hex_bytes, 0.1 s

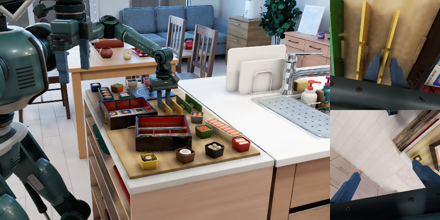R -209 231 836, 0 100 0, 18 0 98, 110. L -4 551 1462, 0 100 0, -94 0 -35, 22. Base. Camera 590, 0 37 93, 100 0 0

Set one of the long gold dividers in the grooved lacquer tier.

800800800800800800000800800800800800800FF0800800800
